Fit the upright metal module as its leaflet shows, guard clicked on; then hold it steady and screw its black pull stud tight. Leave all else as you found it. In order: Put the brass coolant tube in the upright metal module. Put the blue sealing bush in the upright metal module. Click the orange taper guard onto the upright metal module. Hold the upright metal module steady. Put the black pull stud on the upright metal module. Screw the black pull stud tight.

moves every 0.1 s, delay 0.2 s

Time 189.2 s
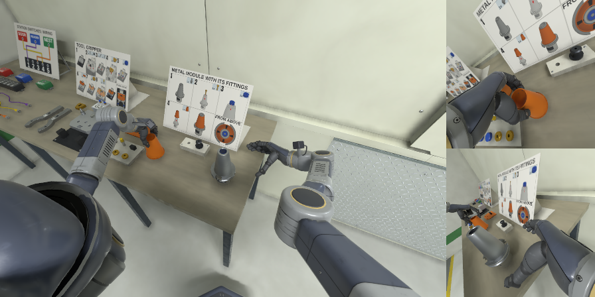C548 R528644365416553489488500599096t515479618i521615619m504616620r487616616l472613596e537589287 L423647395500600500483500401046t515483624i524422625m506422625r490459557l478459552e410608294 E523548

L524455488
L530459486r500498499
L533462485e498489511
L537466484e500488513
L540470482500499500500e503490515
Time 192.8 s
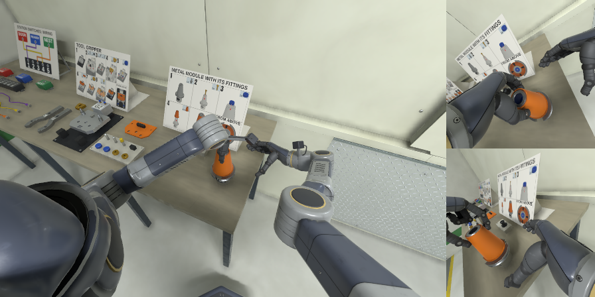C548 R528644365416553489488500599096t515479618i521615619m504616620r487616616l472613596e536589287 L500631362500600500486500401046t515483624i524422625m506422625r490457556l478458551e426608310 E523548

L501514498499500500500
L500516499
L500517498
L500518498
L500516498
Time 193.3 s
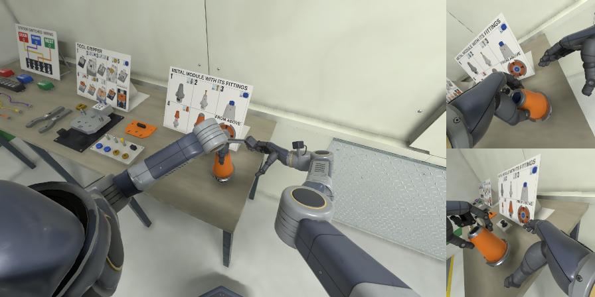C548 R528644366416553490488500599096t515479618i521615619m504616620r487616616l472613596e537589288 L500633363501600501487501401046t514484624i523422625m505422624r490457556l478458551e426609309 E523548

L500511498
L500505498
L501500498
L501497497e499496503
L500496497
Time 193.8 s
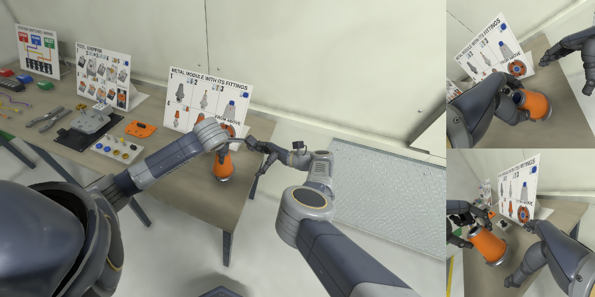C548 R528644366416553489488500599096t515479618i521615619m504616620r487616616l472613596e537589288 L500633363501600500487500401046t514484624i523423625m505423624r490457556l478458551e427609310 E523548

hold
hold
R490502496 Lt502482497i499509499m500509498
R480506496 L501496498t500501500i500501500m500501500
R474509495 L501489498t500502500i500499500m500499500
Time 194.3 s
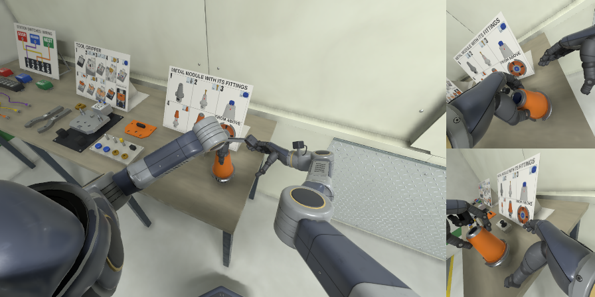C548 R528644365416553489488500599096t515479618i521615619m504616620r487616616l472613596e536589286 L499632362501600499487499401046t514484624i524422625m505422625r490457556l478458551e426608309 E523548

R472511495 L501481498t500503500i500498500m500498500
R470511494 L501478498t500504500i500496500m500496500
R470511495 L499479500t501495500i500504500m501504500r500503510l501503509
R471512495 L494479508500499500500i500505500m501504500
R472511495t500504502i500496502m500496502r500496503l500496503 L488481518500498500500t501494500i500505500r500502509
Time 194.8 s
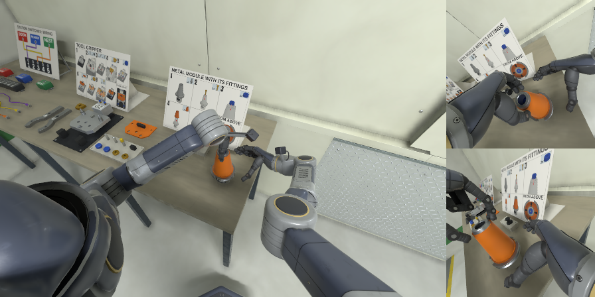C548 R515649364416553489487500599096t515479618i521615619m504616620r487616616l472613596e528591283 L500627362501600499487500401050t514486624i524421625m505420625r490457556l478458551e427606312 E523548

R475509495t500511506i500488506m500488505r500488506l500489507 L480489529500497501500t500496500i500505500m500504500e492487507
R480507496m500488505r500488505e495500497 L474498537500497501500t500497500i500504500m500504500e490489503
R490503497t500511504i500490504m500489503r500488503l500491506 L473505540500497500500t500497500m500504500e491494499
R497500498t500511502i500491502m500491501r500489501l501494504 L474511539501497500500t500497500i500502500m500501500e494498498
Rt500498499i500495501m500487500r500488500 L475517537501497500500t501486498i499507499m500506499r500500498l500500498e496500498
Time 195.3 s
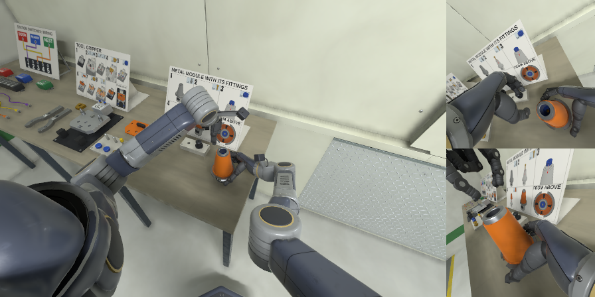C548 R500655362416553489487500599096t515485621i521609622m504608623r487609620l472606601e522593280 L493619372500600499490499401040t515481624i524426625m506425625r490460566l479461560e425599316 E523548

Rt500503501i500493502m500498501r500495500l501496502 L476522535501496500500t500498500i500502500m500501500r500501500l500500499e498501499
Rt500521503i499485503m500494501l500498501 L478528532501496500500t501489498i500506499m500507499r500500498l500500498e501503498
Rt501542502i499478503m500491501r500502500 L480533528501497500500t499507502i501496501m500498501r500500501l500500501e504506498
R501500497t501547500i499475502m500488500 L486537520501497500500t499506501e506508497
R501502499t502546500i499471501m501482499r500499500l500498501 L491538513501497501500e507509496
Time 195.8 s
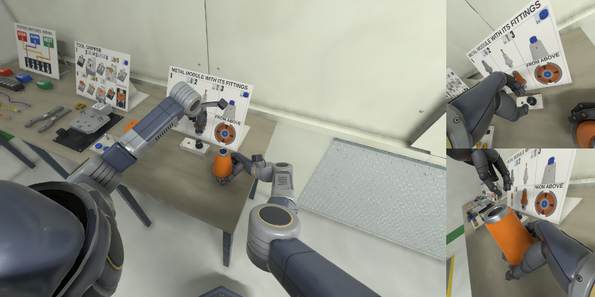C548 R499655362416553490488500599096t515489623i521600625m504600625r487594622l473597606e522593279 L479628393500600499496499400026t516472623i523432625m506430625r490460565l479461559e423599315 E523548

R501504499t502546500i498468500r500496500l500496502 L495532507t500503500e506509496
R501506499i498469500 L499525502e504508496
R500506499t499546499m502485499r500497500 L500515500
L501506499
L501502499
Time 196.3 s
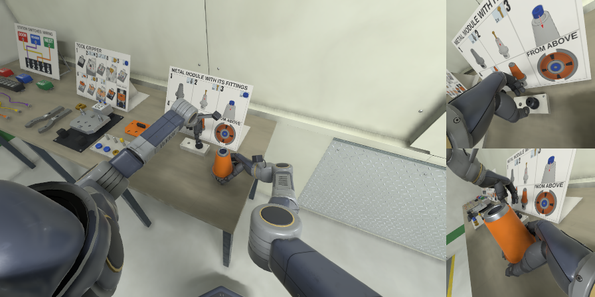C548 R499656362416553489487500599088t517495625i524600625m503596625r487592622l472593608e523593280 L473648403500600499500499400034t515478624i524429626m506429625r490460566l478461559e425603314 E523548

hold
Rt496546499i495468501m503489500
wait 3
L499500500
Rt494546499
hold
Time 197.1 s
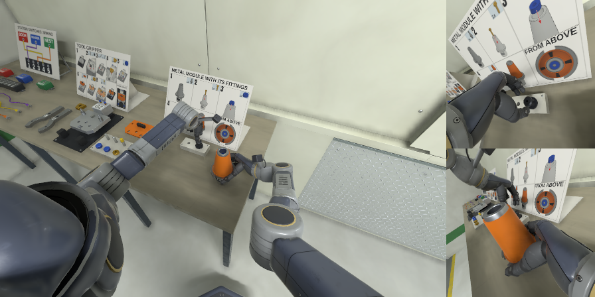C548 R499656363416553488487501599088t518495625i524600624m503595625r488591622l472593608e523594280 L473649403500600500500500400034t515478624i524429626m506429625r490460566l478461560e426604314 E523548

hold
L500507501
L499514502
Rt494546499m504489500 L499517501
L500517500t500495500i500506500m500504500
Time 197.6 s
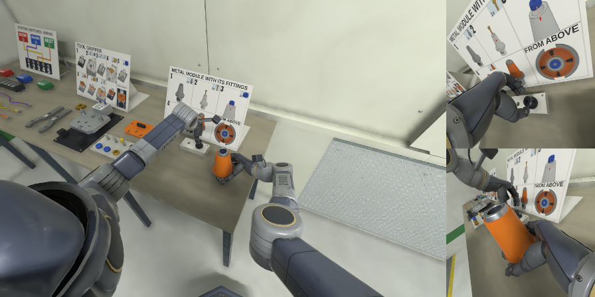C548 R499656363416553488487501599088t518495625i524600624m503595625r488591622l472593608e523593281 L472652404500600500500500400034t515478624i524429626m506429625r490460566l478461560e426604314 E523548

L501515500i500507500m500505500
L501512500t500495500i500507500m500505500
L500506499t500496500i500507499m500505500
Rt493546499i494468501m505488500 Lt500496500i500507500m500505500
Lt500496500i500506500m500505500
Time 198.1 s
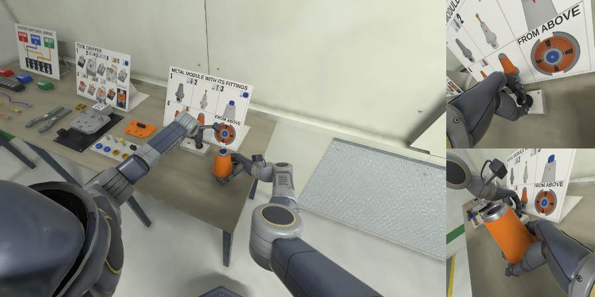C548 R499656363416553488487501599088t518495625i524600624m503595625r488591622l472593608e523593280 L472660404500600499500499400023t515473624i524436626m506434625r490460566l478461560e428607312 E523548

Lt500496500i500501500m500505500
Lt500501500i499500499m500505500
Lt500499500i499502499m500501500
Rt492546499 Lt501491498i499508498m500503498r500500499l501500499
Lt501484496i499510498m500505497r500500497l501500497
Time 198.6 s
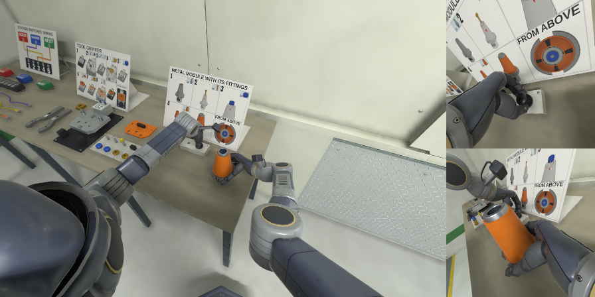C548 R499656363416553488487501599088t517495625i524600624m504596625r488591622l472593608e523593280 L472660404500600500500500400017t515471625i524439626m506440626r490460566l478461560e428607312 E523548

Lt501484495m500506497
Lt501484495i498510497m499507497r500500497
Lr500500497l501500498
Ll501499498
Rt491546499i494467500m506488499 Lr500500497l501499498
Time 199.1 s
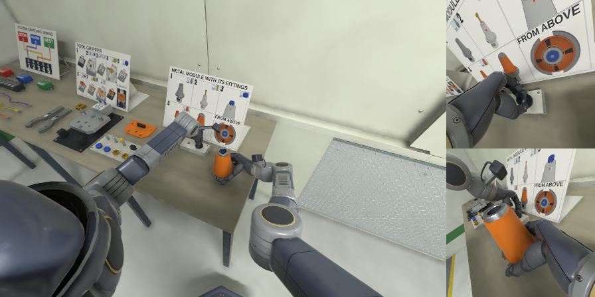C548 R499656363416553488487501599088t517495625i524600624m504596625r488591622l472593608e523593280 L472660404500600500500500400013t515468624i525440626m506440625r490460563l479461557e428607312 E523548

Lt502486496i497511496r500500497l500500498
hold
Lr500499497l500500498
L500498499
L500491499t502485495l500499498
L501483500500499500500t502483495m500507497r499499499
L501477499500497500500t503482494i498512496m500508496l500499499e496491506
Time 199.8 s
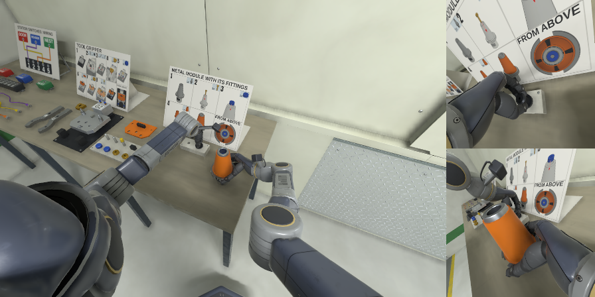C548 R499656363416553488487502599088t516494624i522599624m504595625r488591622l472593608e523593280 L472660404500600500500500400013t514468624i524441626m506440625r490459558l479460552e428607312 E523548

L502473498500495500500t503480493i498513495m500509496r500499499
L502470496500490500500r500498499l500499499
L504466494500486500500
L507465490500483500500
Rt491546499i498469501m505489500 L510466487500482500500
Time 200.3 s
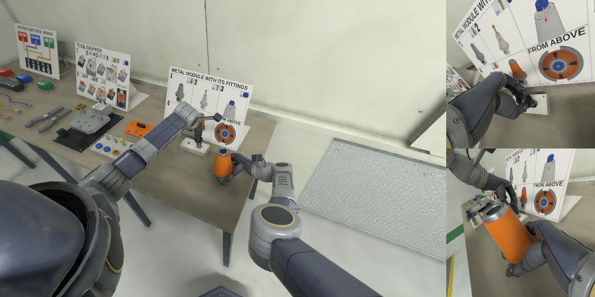C548 R499656363416553489488502599088t516494624i521599624m505595625r488591622l472593608e523593280 L472647403500600500509500400012t515468624i525441626m506441625r490458556l478459551e427604314 E523548

L512468483500483500500e511490513
L513470481499483500500e512489513
L514472479499482501500e516490513
L516474477500482501500e519491513
L517476475500482500500e520492512
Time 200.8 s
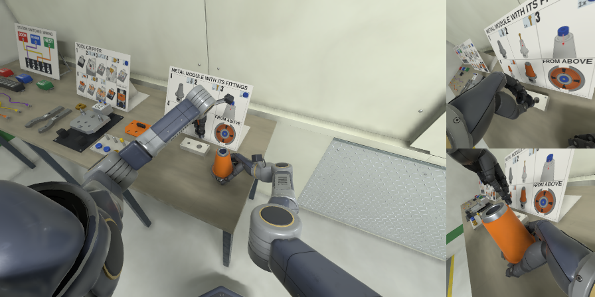C548 R499657363416553489488502599088t516494624i520599624m506595626r488591622l472593608e523593280 L477630396501600500540500408012t515468624i525441626m506441625r490457556l478458550e431599320 E523548

L518478474499483500500
L517481476499485500500e520490511
L517484479499487500500e507471517
Rt490545499 L516486479499487500500e494440525
L515487475499485501500e495422525
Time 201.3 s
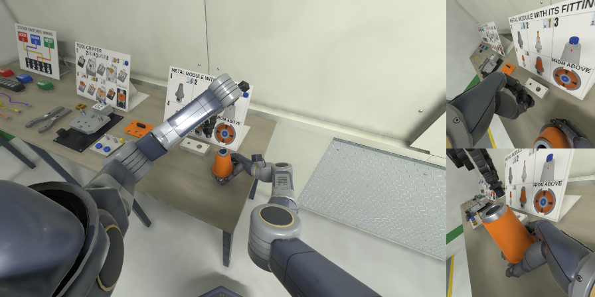C548 R499657363416553489488502599088t516494624i520599624m506595626r488591622l472593608e522593280 L486618383501600500567500426012t515468624i525441626m506441625r490457556l478458550e441595325 E523548

L515487472499483501500e507427518
L517489472499483500500e518441511
Re505503501 L517492475499485500500i496514495e521456506
L514498479499491500500e516471502
Rt489545499i499468501m503489500 L510503484e512486501
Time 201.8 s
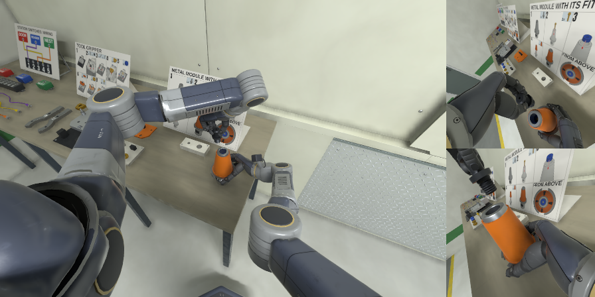C548 R499657363416553489488502599088t516494624i520599624m506595626r488591622l472593608e523593280 L495612370500600501585501447011t515468624i525441626m506441625r490457556l478458550e444562336 E523548

L505504492499499499500e505491500
L501504498e503494500
Le501498500
hold
L500499499
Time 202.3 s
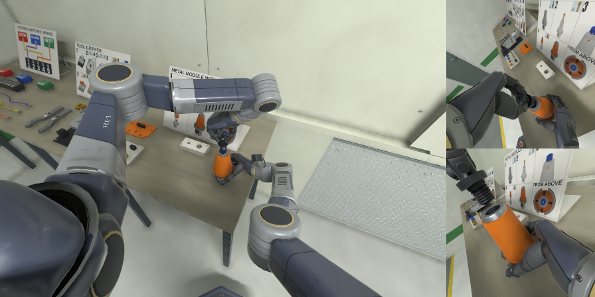C548 R499656363416553489489503599088t516494624i520599624m506595626r488591622l472593608e522593280 L499612363500600500589500455012t515468624i525441626m506441625r490457556l478458550e449553336 E523548

hold
L500500499500500501500
L501503498501500504500e508497500
L501506498501500506500e515496501
L501507498501500504500e510494500
L501508499501500502500e507496500
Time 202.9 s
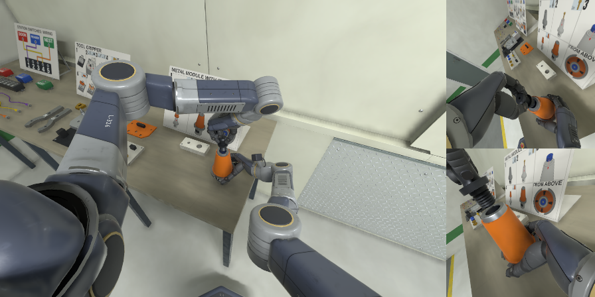C548 R499656363416553489489503599088t516494624i520599624m506595626r488591622l472593608e522593280 L499613363498600500589502455012t515468624i525441626m506441625r490457556l478458550e450552336 E523548

L500508499e505499500
Rt489544499i500467501m502489499 L499507500500500499500e502497500
L499505500499500496500e494495499
L499502500499500494500e491495499
L500501499499500495500
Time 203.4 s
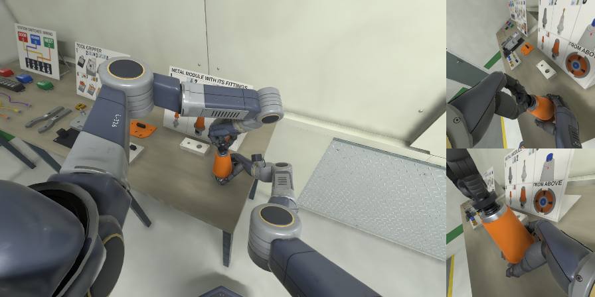C548 R499657362416553489488503599088t516494624i521599624m506595626r488591622l472593608e522593280 L499619363495600501589505455012t515468624i525441626m506441625r490457556l478458550e453551336 E523548

L500501499
hold
hold
L500499499500500500500
hold
hold
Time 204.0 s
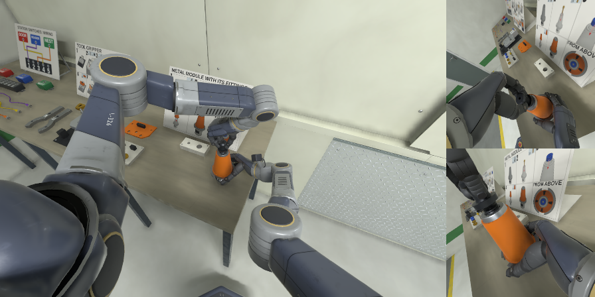C548 R499657363416553489489503599088t516494624i521599624m506595626r488591622l472593608e523593280 L499619363500600500589500455012t515468624i525441626m506441625r490457556l478458550e450549336 E523548

hold
L501500499499513499500e497487498
L501501499499528499500e486478495
L500501499500541499500
L500501499500550500500m500507497
L501501499499554500500
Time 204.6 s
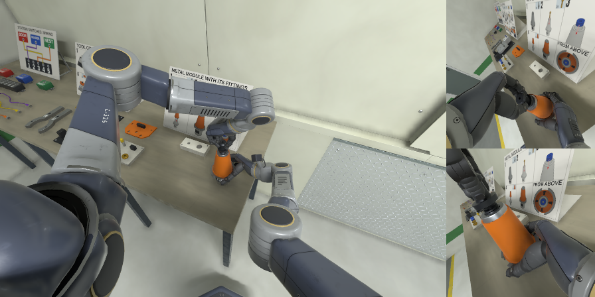C548 R499657363416553489489503599088t516494624i522599624m506595625r488591622l472593608e522593280 L499619363500600500578500438012t515468624i525441626m506441625r490457556l478458550e448544335 E523548

L501501499499555500500
L501501498499553499500e445510480
L501501498500551499500e448518478
L501501498500545499500
L501501498499538500500
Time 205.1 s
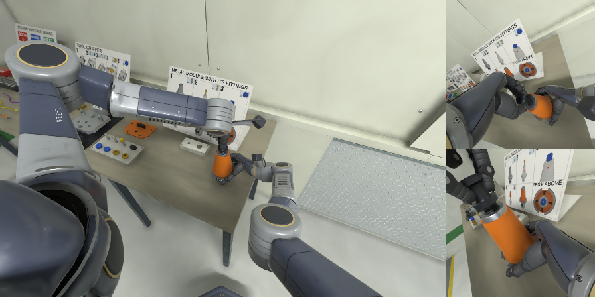C548 R499657363416553489489503599088t516494624i522599624m506595625r488591622l472593608e523593280 L499619363499600500492500400012t515468624i525441626m505441625r490457556l478458550e423542327 E523548

Rm501490500 L501501498499534500500e485499489
L501501498499533500500
L501501499499532500500
L501501499499530499500e494522499
L501501499499531500500e498526502
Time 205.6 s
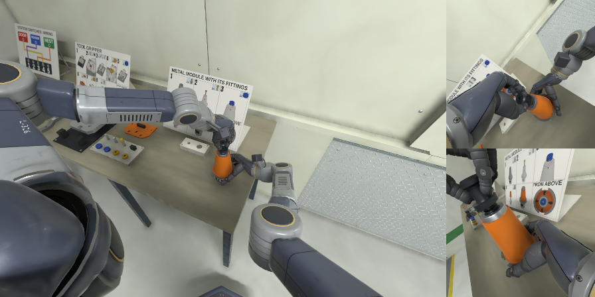C548 R499657363416553489488503599088t516494624i521599624m506595626r488591622l472593608e523593280 L499619363499600501432500427012t515468624i525441626m505441625r490457556l478458550e410545319 E523548

L501501498499535501500
L501500498500539500500
L501501498500543500500e519530514
L501501498500549501500e533517522
L501501498500553501500
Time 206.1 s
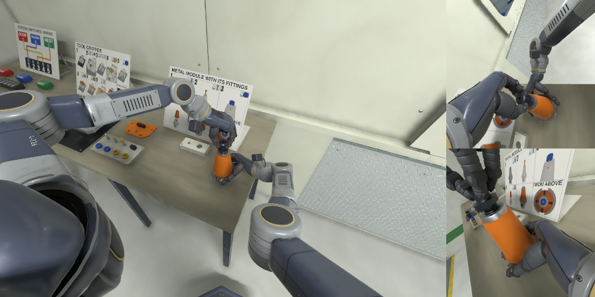C548 R499656363416553489488503599088t515494624i521599624m505595626r488591622l472593608e523593280 L499619363500600500401500488012t515468624i525441626m505441624r490457556l478458550e409560320 E523548

L501501498500555501500e551503527
L500500498500553501500
L500500499500544502500t502480493i497514494m501505498
L500500499500531502500
L500500498501516501500
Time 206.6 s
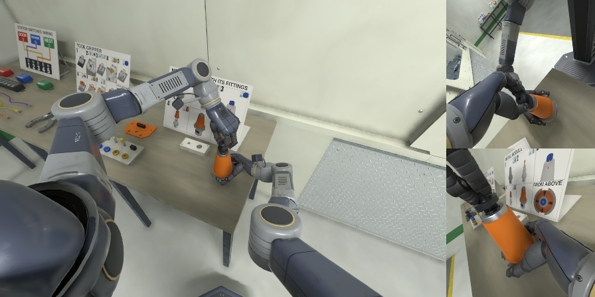C548 R499657362416553489488503599088t515494624i522599624m505595626r488591622l472593608e523593280 L500619363501600500427501568012t515469624i524442626m505442624r490457556l478458550e430565332 E523548

L500500499501505501500e509507502
Rt491543500 L500501499t501482495i497511496m500504499
L500501499500485502500t500492498i498505498m500502499e490512496
L500501499500467502500t500501500i500499500m500499500
L499501499501454501500t501502500i500498500m500498500e456512483
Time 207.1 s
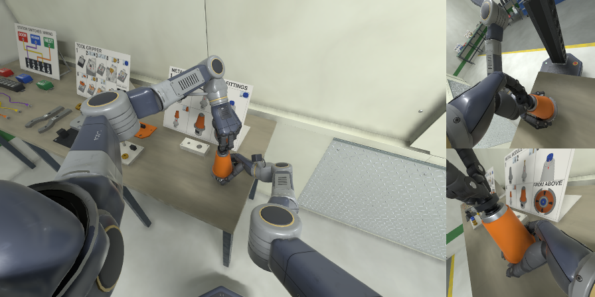C548 R499657362416553489488503599088t515494624i522599624m505595626r488591622l472593608e523593280 L500619363501600500458501591012t515470624i525443625m507442624r490457556l478458550e439567334 E523548

L499501500501447501500t502502500i500496500m500497500
L499500500500444500500t502503500i500496500m500496500e452505474
L500499500500443500500i500496500m500497500
L500499500501449500500t500501500m500497500e467491479
L501499500501456499500t500499500i500498500
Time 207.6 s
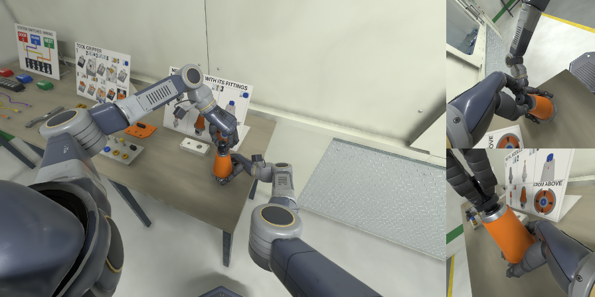C548 R499657363416553489488502599088t515494624i522599624m505595626r488591622l472593608e523593280 L499620363499600500409500540018t515472624i525440625m507439625r490457556l478458550e418572325 E523548

L501499500501460499500i500497500m500498500r500501502l500501501e484474491
L501500499500463500500i499497500r500502506l501502505
L500500499500465500500m500499501r500502504l500502504e500472503
Rt493543500i499466500m501490499 L500500499500466500500r500502507l501501506
L501499499500464500500
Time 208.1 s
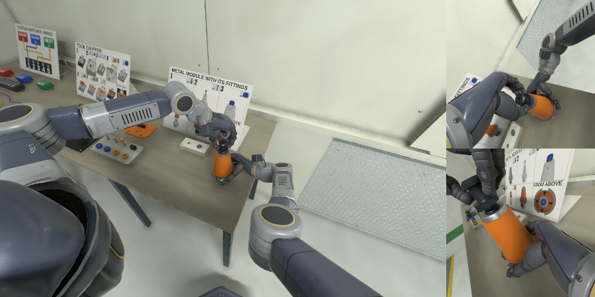C548 R499657363416553489488502599088t514494624i522599624m505595626r488591622l472593608e523593280 L499620363499600500413499451024t515473624i525435625m507435625r490458558l478459552e406562318 E523548

L501499499500460500500r500501505l501500504
L501499500501458500500r500500502l500500502
L501500500501453500500e534503523
Rt494543501 L501500500500447500500l500500501
L501499500500444500500e552508525
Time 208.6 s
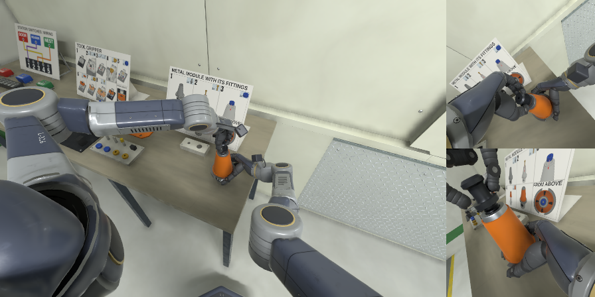C548 R499657363416553489488502599088t514494624i522599624m505594625r488591622l472593608e523593280 L499620363500600499459499409024t515473624i524434625m507434625r490460565l479461558e413558324 E523548

L501500499500444501500t500496500i500504500m500505500e554508521
Rt495543501 L500501498499444501500t500495500i500505500e555496517
L500501498499445501500t500495500i500505500m500506500e552480511
L500499498499449501500t500495500i500505500m500501500e546472506
L500499498499460501500t500497499i500501500m499502499e535471501
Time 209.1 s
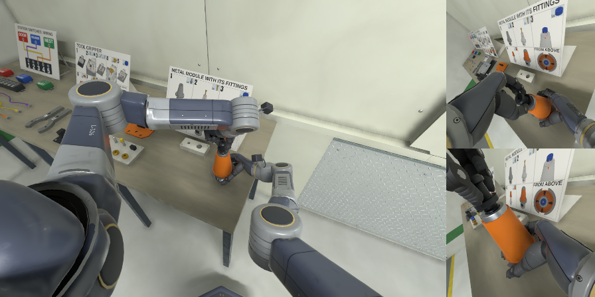C548 R499657363416553489488502599089t514493624i522599624m505594625r488591622l472593608e523593280 L499620363501600500562500422018t515471624i524437625m507437626r490460566l479461560e439559335 E523548

L500499499499492500500t501490497i499504498m499506497r500500498l500500498e515468497
L500499499500526500500t503483494i498507497m499510496r500500497
L499499499500546500500t502488496i498506498m500508497l501500497e474480494
L499499499500553500500t501487496i499507498m500507497r500500497
L500499500500555500500t499487496i499508498r500500497l501499498
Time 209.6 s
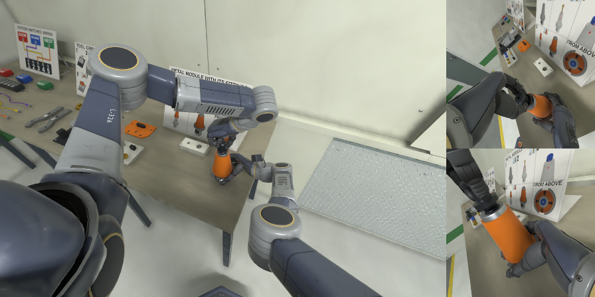C548 R498657362416553489488502599088t515493624i523599624m505594625r488591622l472593608e522593280 L499620363500600500585500448013t516467624i524439625m506439625r490460564l478461558e450544335 E523548

Rt496542501m501492500 L501499499500554500500t499485495i499509497m500507497l501499498
L501499499500553500500t499484495r500500497l500500498e446511483
L501499499500551499500t499483494m500508497l500500498e444524480
L501499499500546499500t499482494i498509497m500509496r500499497l500500498
L501499499500541500500l500499498
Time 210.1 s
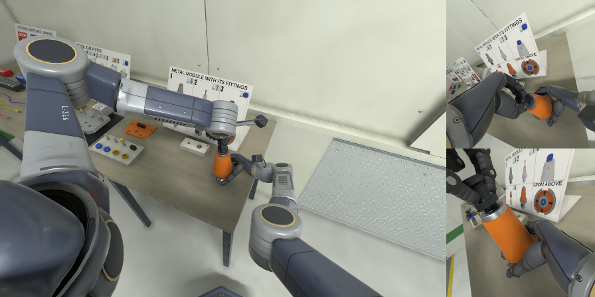C548 R499657363416553489488502599088t515493624i523599624m505594625r488591622l472593608e523593280 L499620363499600500511500401012t517467624i524439625m506440625r490460561l479460555e426541328 E523548

L501500498500539500500l500499498
L501499498500536499500r499499498
Rt497542501i497465500 L501499499500532499500
L501499499500531500500
L501499499500532500500r500498499l500499499e497522501
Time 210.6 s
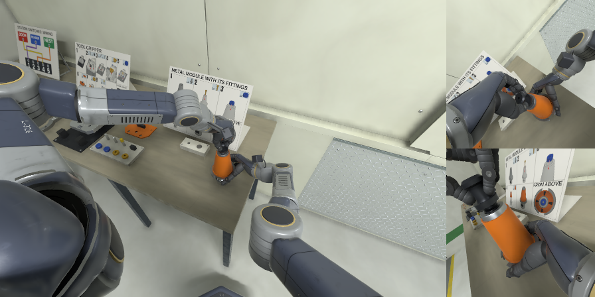C548 R499657362416553489488502599088t515494624i523599624m505593625r488591622l472593608e523593280 L499620363500600500431500428012t516467624i523439625m506440625r490459557l478459552e410545320 E523548

L501499499500534500500
L501499499500537500500
L501499498500541500500e514532511
L501499498500547500500
L501499498500553500500e538513524
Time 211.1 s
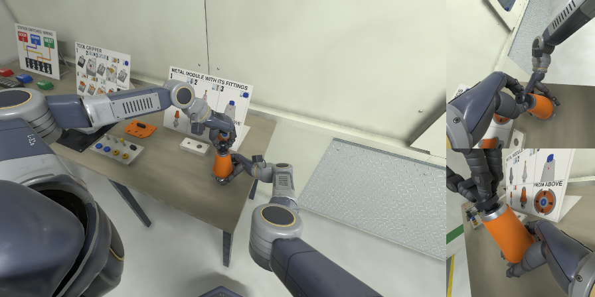C548 R499657362416553489488501599087t515494624i522599624m504593625r488591622l472593608e523593280 L499620363500600500402500481012t516467624i523440625m507440625r490457556l478458551e408559320 E523548

L501499498500556500500
L501499498500554501500e553498525
Rt498542501i497465500 L501499498500550501500
L501499498500539501500
L501499498500521501500t498481493m499508496
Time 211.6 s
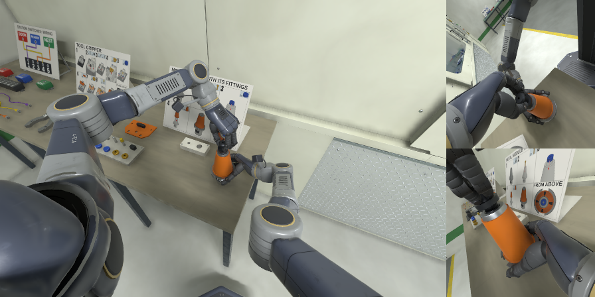C548 R499657362416553489488501599088t515494624i522599624m504593625r488591622l472593608e523593280 L499620363501600500428500569012t516467624i523440625m507440625r490457556l478458551e428565331 E523548

hold
hold
L500499499500500500500
hold
hold
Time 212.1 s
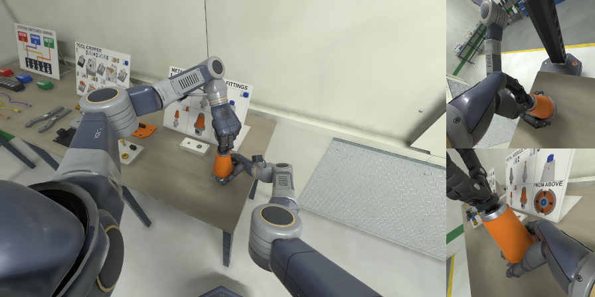C548 R499657362416553489488501599088t515494624i522599624m504593625r488591622l472593608e523593280 L499620363501600499457501591012t516468624i523440625m506441625r490457556l478458551e439564334 E523548

hold
L500499499500500500500
hold
hold
hold
hold
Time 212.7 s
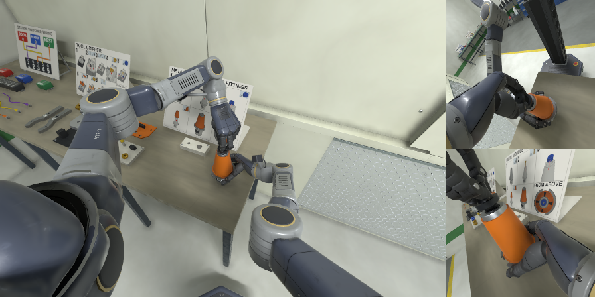C548 R499657362416553489488501599087t515494624i521599624m504593625r488591622l472593608e523593280 L499620363502600499458502591012t515467624i523440625m506440625r490457556l478458551e439565334 E523548

L501499498501482502500t499490497i499505498m500505498
Rt499542501 L502499498501463502500t500499500i500501500m500501500e464503489
L501499498501452501500t501501500i500498500m500499500
L501498499500447500500t501502500i500497500m500497500e452503478
L500499499500445499500t501502500i500495500m500496500e452496474
L500499499500446499500
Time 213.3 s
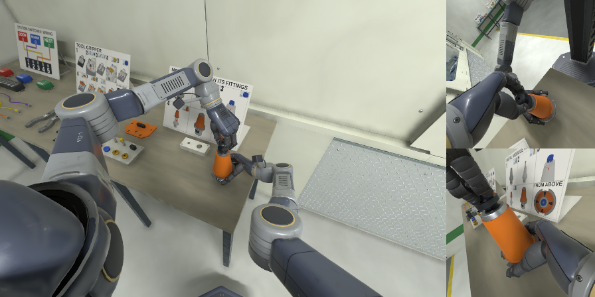C548 R499657362416553489488501599087t515494624i521599624m504593625r488591622l472593608e523593280 L499620363499600500422499562015t514470625i524440625m506439626r490457556l478458551e426566330 E523548

L500499498500452500500t501501499m500498500e472474482
L500499499501459500500
L500500500501463500500e496458494
L500500499500466500500m500499500r500502504l500502503e503462498
L500500499500469500500t500500501l500501503e504478500
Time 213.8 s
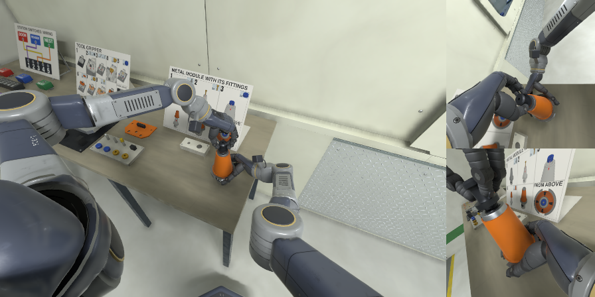C548 R499657363416553489487501599087t515494624i521599624m504593625r488591622l472593608e524594280 L499620363499600500403499474022t515472624i524435625m506435625r490457556l478458551e408556320 E523548

L501500499500470499500i500499500m500499500r500502507l501502506e505497503
L500499499500469500500r500501505l501501503
L500499499500465500500r500500503
L501499500500462500500r500500502l500500502
L502499500500458500500r500500502
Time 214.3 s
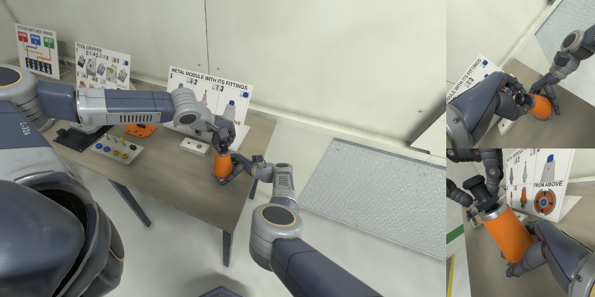C548 R499657363416553489488501599087t515494624i521599624m504593625r488591622l472593608e523593280 L499620362500600499435499424023t515472624i524434625m506434625r490460562l478460556e410545320 E523548

L501499500500452500500e537506523
L500499500501447500500r500500502l500500502
L500499500500444501500e553509523
L500500499499444501500t500494500i500504500m500505500l501501501
L500500499499444501500e552511514
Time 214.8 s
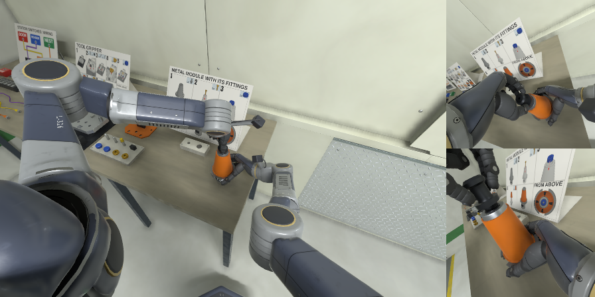C548 R499657363416553489488501599087t515494624i521599624m504593625r488591622l472593608e523593280 L499619363501600500512500401023t515472625i524434625m506434625r490460565l478460558e426548330 E523548

L500501498499446501500i500504500m500505500e549494508
L499500498499451501500t500500499i500504500m500502500e545481503
L500499499499471501500t501498499i500502500m500501499e531474498
L500498499499507500500t501490497i499503499m500503498r500500499e507476496
L500499499500535500500t502483496i499505498m500507497r500500497l500500498
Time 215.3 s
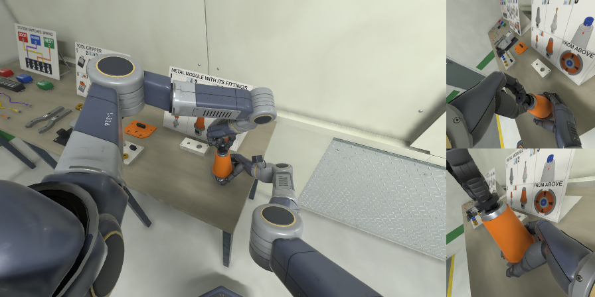C548 R499657362416553489488501599087t515494624i521599624m504593625r488591622l472593608e523594280 L499620363501600501586500449016t514469625i524437625m506438626r490460566l479461559e451548336 E523548

L499499499500549500500t501482494i499508497m500509496l501500497
L499499500500554500500t500486496i499507498m500507497r500500497
L499500500500555500500t500485495i499508498m500508497r500500497l501499497e450497488
L500499499500554500500t500483494i499508497r500500497e443512486
L500499500500551500500t500481493i498509497m500509496r500500497l500500498e444518483
